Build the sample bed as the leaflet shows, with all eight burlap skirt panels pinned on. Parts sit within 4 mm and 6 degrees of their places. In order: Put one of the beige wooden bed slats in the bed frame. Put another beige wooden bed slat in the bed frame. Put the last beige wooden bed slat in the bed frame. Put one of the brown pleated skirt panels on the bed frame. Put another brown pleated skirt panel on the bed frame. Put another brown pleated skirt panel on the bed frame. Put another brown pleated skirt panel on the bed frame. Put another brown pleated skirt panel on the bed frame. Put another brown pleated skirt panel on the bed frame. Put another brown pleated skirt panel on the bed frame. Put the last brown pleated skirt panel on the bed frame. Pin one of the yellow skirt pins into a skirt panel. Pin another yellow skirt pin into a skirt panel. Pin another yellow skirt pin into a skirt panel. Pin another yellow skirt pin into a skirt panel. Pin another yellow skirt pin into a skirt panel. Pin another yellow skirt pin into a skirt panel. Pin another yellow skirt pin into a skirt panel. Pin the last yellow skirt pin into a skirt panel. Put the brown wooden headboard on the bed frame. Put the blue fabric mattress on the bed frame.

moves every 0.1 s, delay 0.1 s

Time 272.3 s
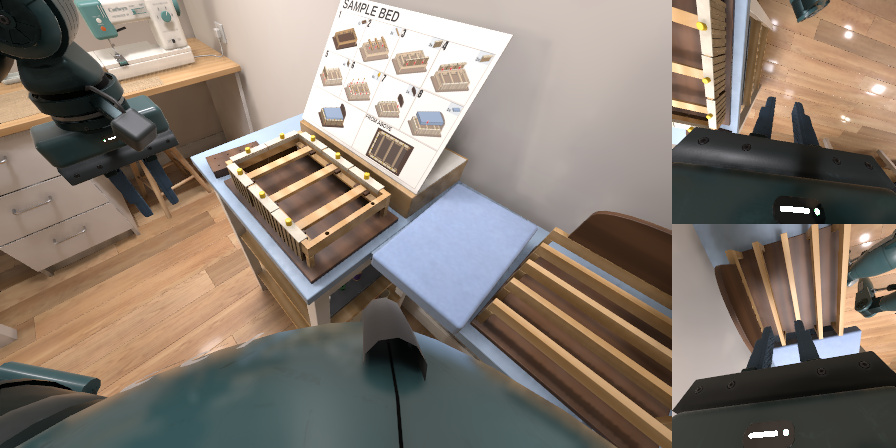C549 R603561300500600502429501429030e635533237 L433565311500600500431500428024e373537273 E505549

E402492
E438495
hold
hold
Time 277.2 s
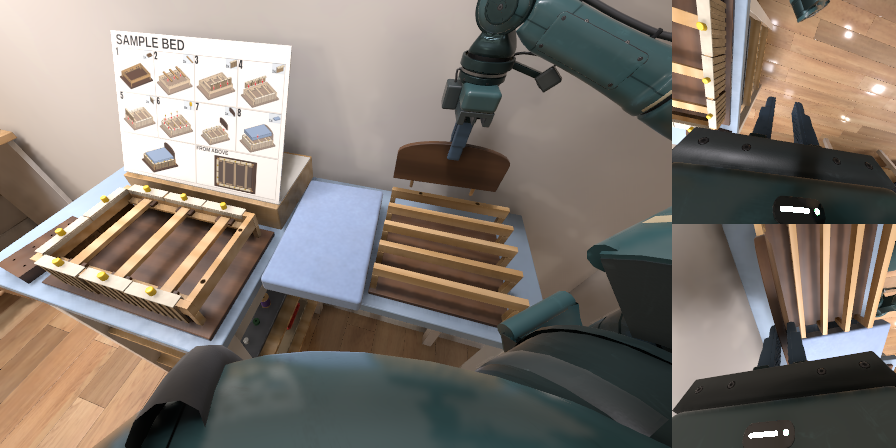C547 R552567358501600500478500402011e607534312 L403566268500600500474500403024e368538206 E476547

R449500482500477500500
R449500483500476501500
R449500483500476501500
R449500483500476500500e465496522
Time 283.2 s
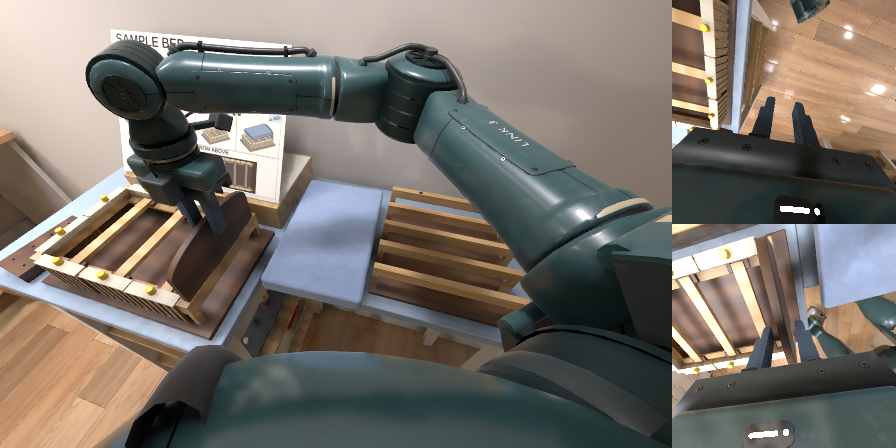C547 R448577323499600500596501472035e523531332 L404564269500600500474500403030e368537207 E476547

R514477503499502500540 L530491533e503480545
R529484506500509500540 L535497539e507476549
R544493508500516500537 L536499540e511478549
R552497509500524500500 L536500540500500499500e515485550
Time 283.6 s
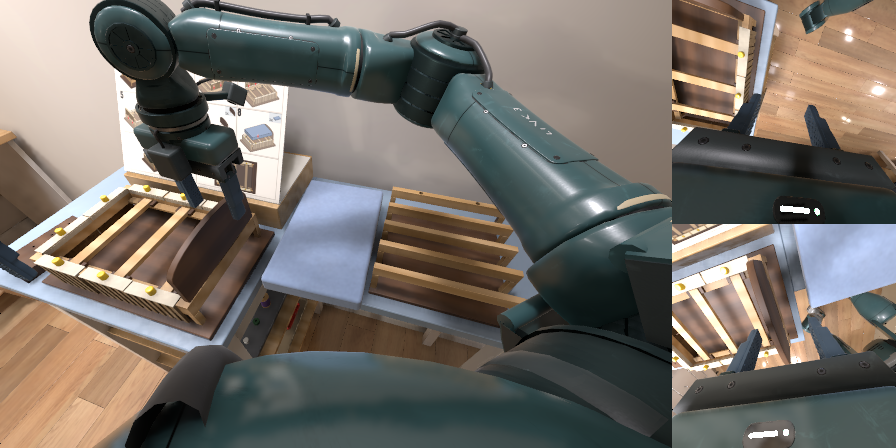C547 R457569325499600500593501463071e529526333 L416560283499600500474499403066e370530225 E476547

R553499510500529499500 L536500540
R553501509499531499500 L536501540
R553501509499531500500 L536500540
R554500510500531500500 L536500540
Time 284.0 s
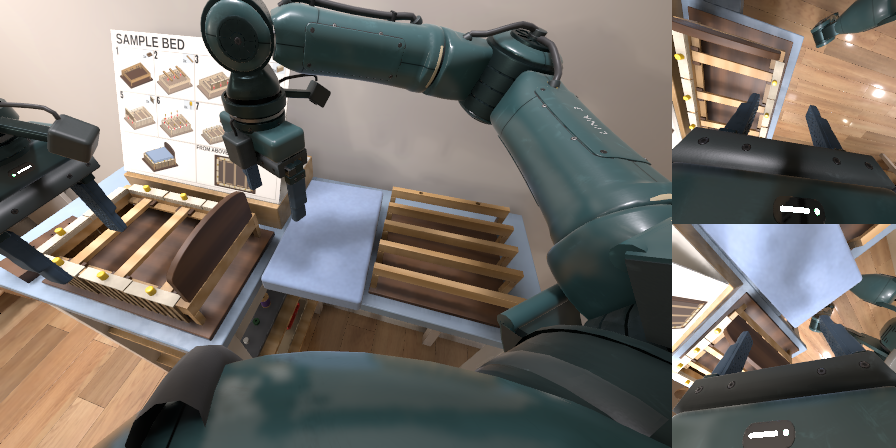C547 R479569329499600500570501429095e550527336 L431560300499600499474499403066e377525246 E476547

R554500510500532499500e553500491 L536500539
R552501509499531499500e551498487 L535500539501501499500
R551502509499530499500e549501484 L535500539
R547506508500528499500 L535501540
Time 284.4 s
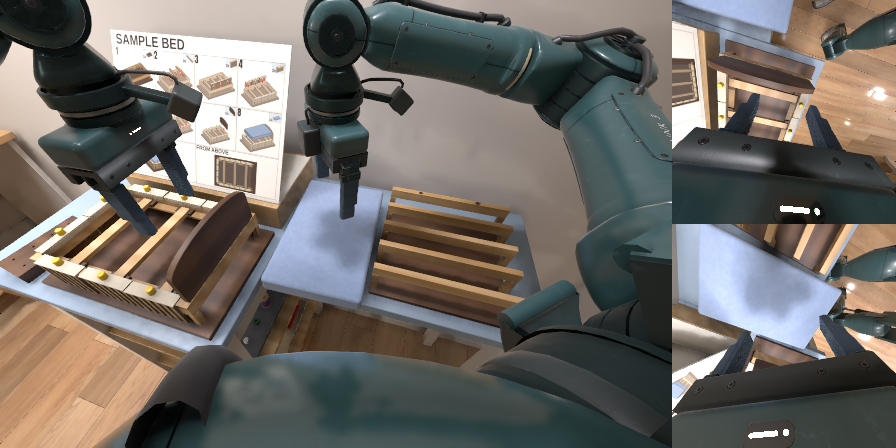C547 R502569333499600500532500405095e573527333 L446560316500600500474500404066e390524264 E476547

R541511507500526499500 L535501539500500500500e541494530
R533520506500524500500 L533503537e541494526
R526528505500522500500 L531506534
R520537504499519500500 L527515531
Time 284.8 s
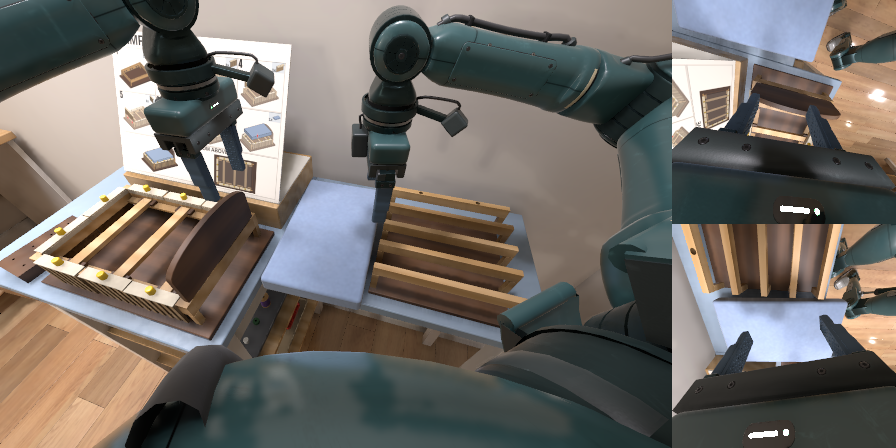C547 R518575336499600500495500400095e590530326 L460561332499600499474499404066e407521277 E476547

R514541503499516500500 L522524526
R508538502500510500500 L517535521
R503530500 L514544516
R501517500 L509550510
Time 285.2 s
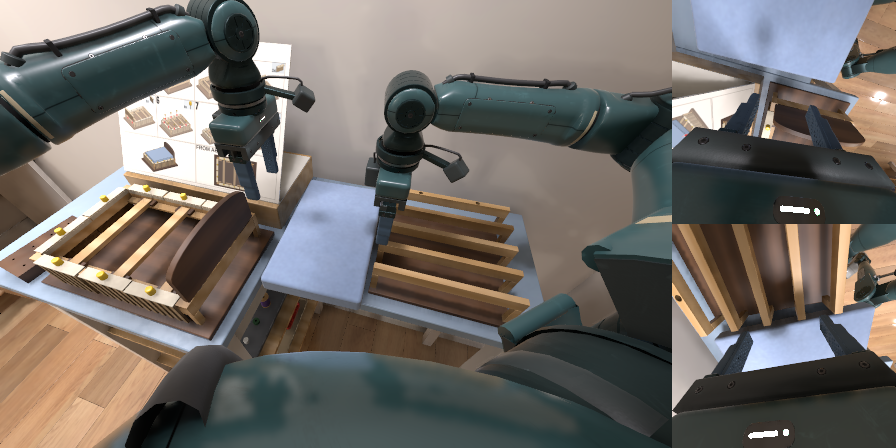C547 R523591337500600500475500403095e596536321 L469572343499600500474500404066e420526284 E476547

R500506500 L505549507
L503541503
L501531501
L500517500
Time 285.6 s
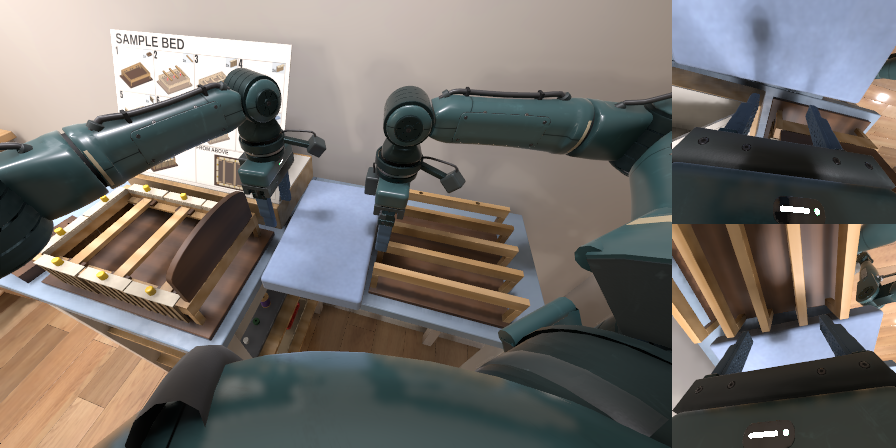C547 R523594337500600500475500403095e597538321 L472591345500600500473500404066e424537286 E476547

hold
hold
hold
R500506500 L497508500500500500504
R500513501 L494516500
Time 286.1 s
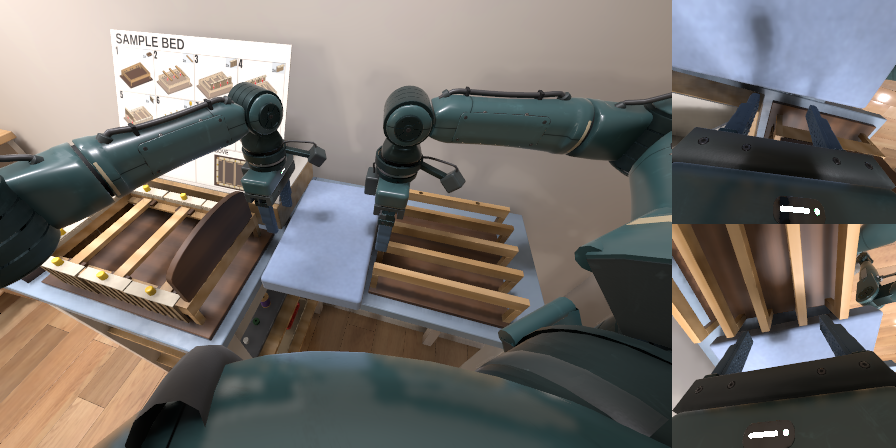C547 R523594337500600500476500403095e597538321 L471594345499600500473500404066e424539286 E476547

R499517501 L496521499
R499517501 L499520499
R499516500 L501513500
R499515500
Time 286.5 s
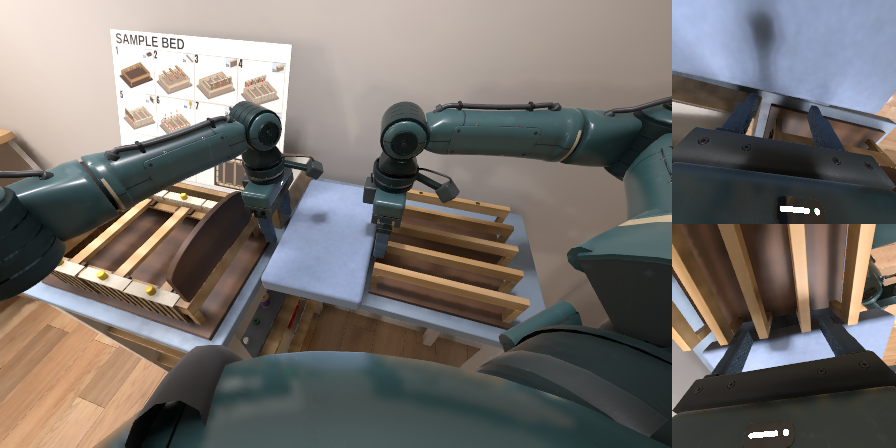C547 R523600337500600500476500403095e596540321 L470601345500600500473500404070e423543286 E476547

R499509500 L500500500
hold
hold
R500500500
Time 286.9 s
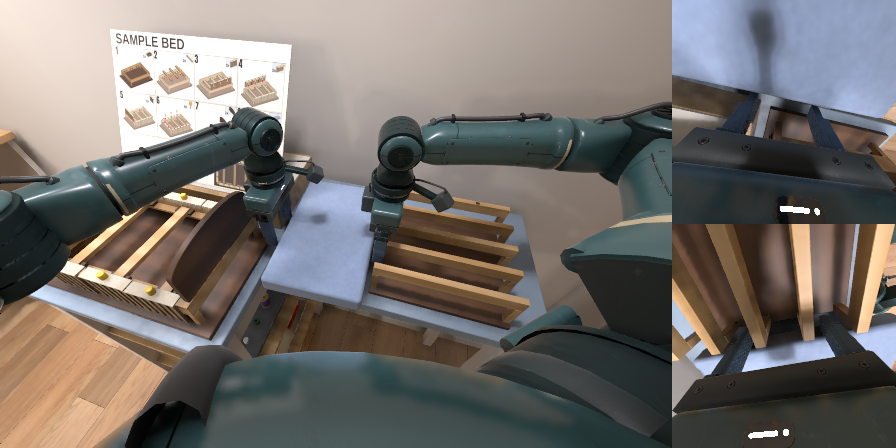C547 R523604337500600500476500403095e596542322 L470603345500600500473500404070e423544286 E476547

R500500501 L501499500
R497500501 L503499500
R494500501 L506500499
R493500501 L507500499
R493500501 L507500499
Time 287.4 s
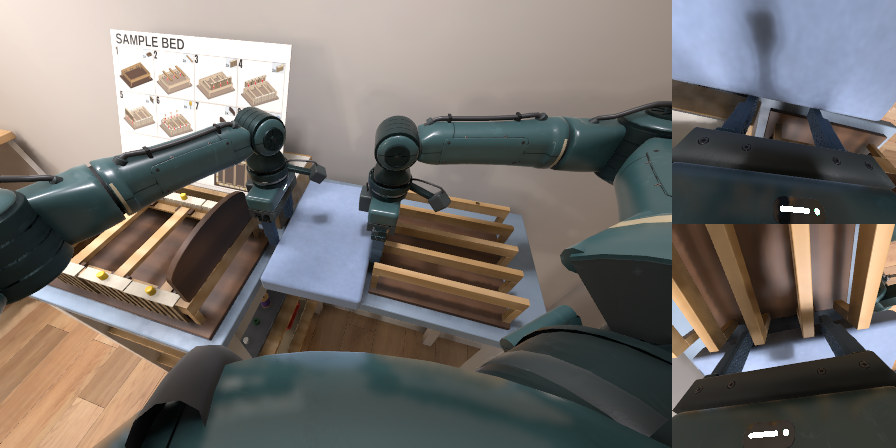C547 R522604337500600500476500403094e595542322 L471602345499600501473500404070e424544286 E476547

hold
hold
hold
R493492501 L509492498
R492483501 L510483498
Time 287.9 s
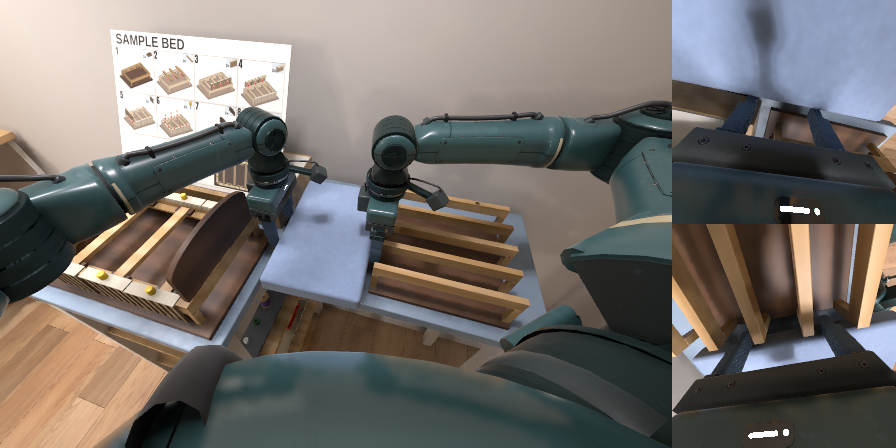C547 R521604337501600500476500403094e594542323 L471602345498600501473500404070e424544286 E476547

R492473501 L511474497
R491468498 L512469494
R489467491 L511467486
R486468481 L509468477
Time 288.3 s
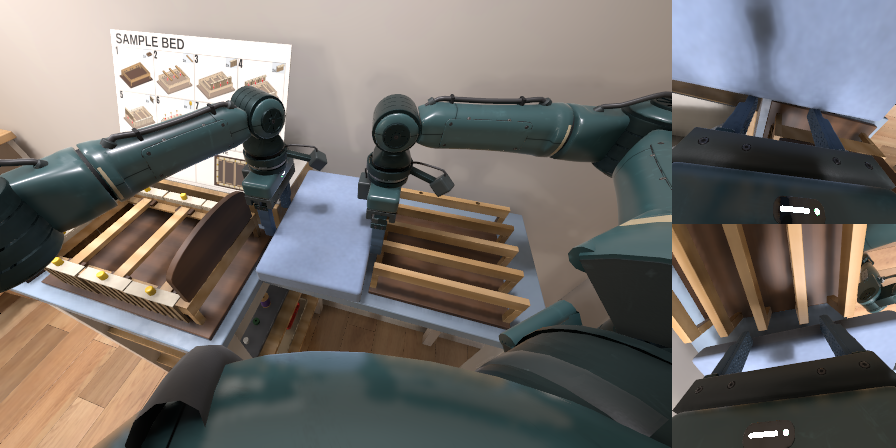C547 R521595337502600499476500403094e594539323 L471593345497600501474500404070e424540286 E476547

R485469474e495495505 L508469470e480485493
R485470471e491487505 L508470467e479485491
R485471472501498502500e489483507 L507472466499499496500e479487490
R484471476501496502500 L506472465499496496500
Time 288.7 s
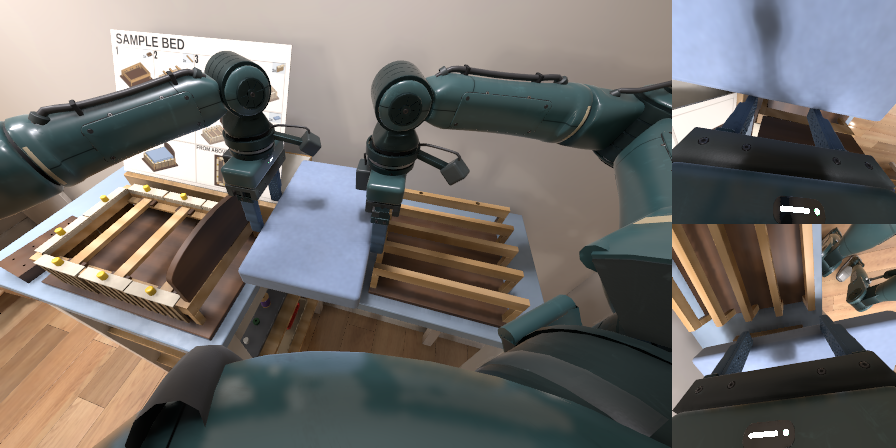C547 R519583327502600499476500403094e592535324 L469581334496600501474500403070e415533283 E476547

R482472484501490503500 L504473465499491496500
R481472491500486503500 L503473466499486496500
R478472496500484503500 L502472469499484496500
R476473499500484504500 L501473474499485496500
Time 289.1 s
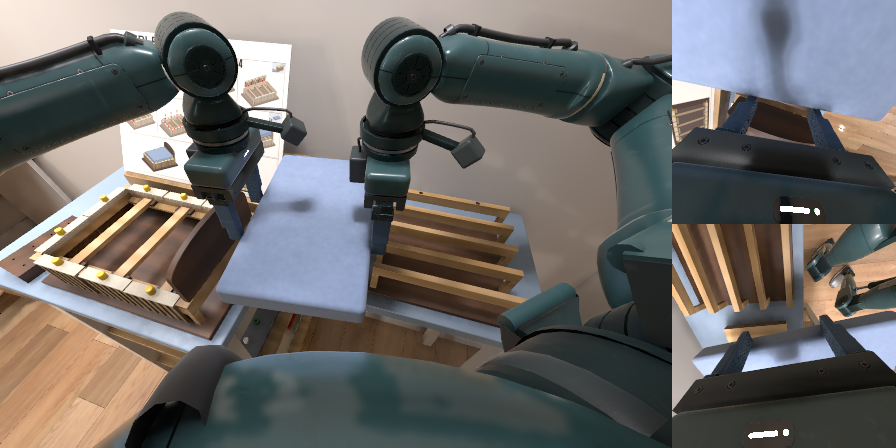C547 R516572320503600500488500401094e587530327 L465571321496600501486500401070e406528278 E476547

R477477499500488504500 L503477481500488496500e490482490
R480482499500492504500 L506482489500493496500e495479492
R484490498 L509489495e499486496
hold
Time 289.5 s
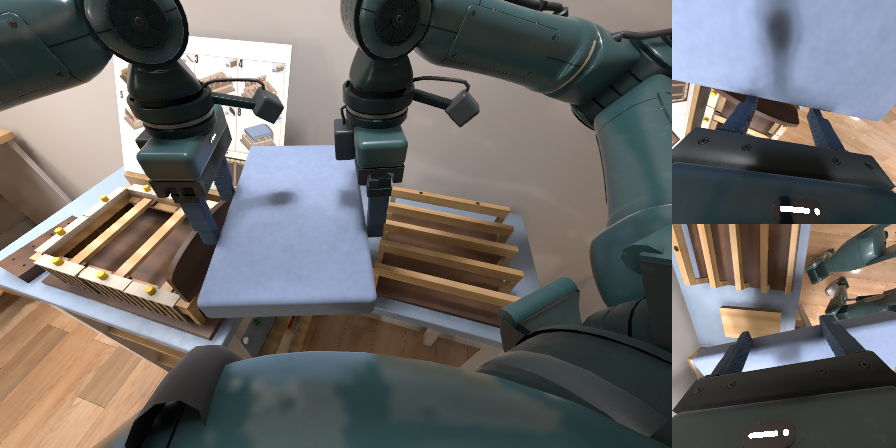C547 R511563320504600500504500400094e581526330 L461562313496600500502500400070e400521273 E476547

hold
hold
R489498498 B500502502
B501507508
B501514517
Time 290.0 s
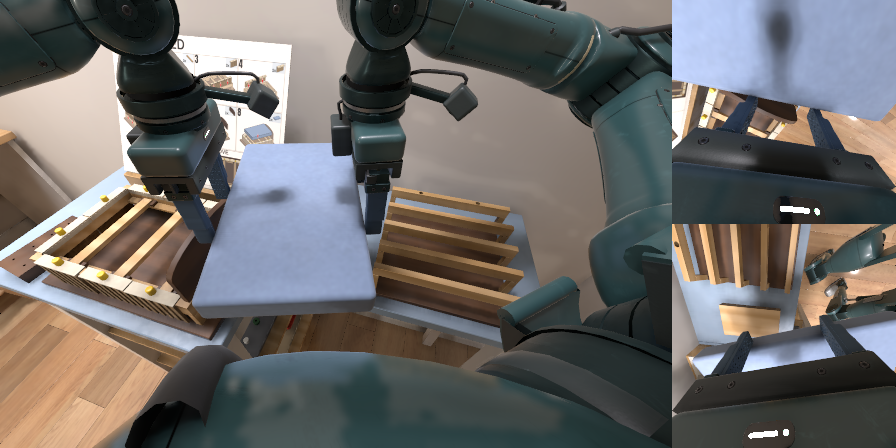C547 R511562320503600499505499400094e580525330 L460561312496600500503500400070e400520272 E476547

B501522526
B502528532
B502532537
B502534539
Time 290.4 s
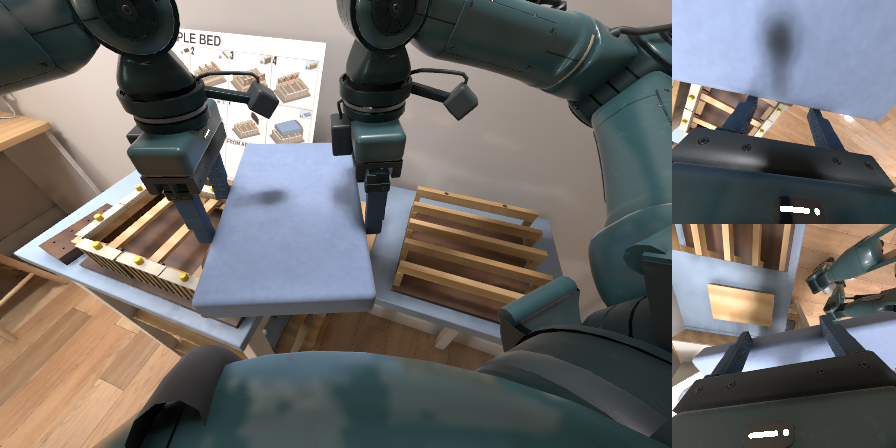C547 R511562320503600499505499400094e580525330 L460561312496600500503500400070e400520272 E476547

B502533539
B502530536
B501526531
B501521524
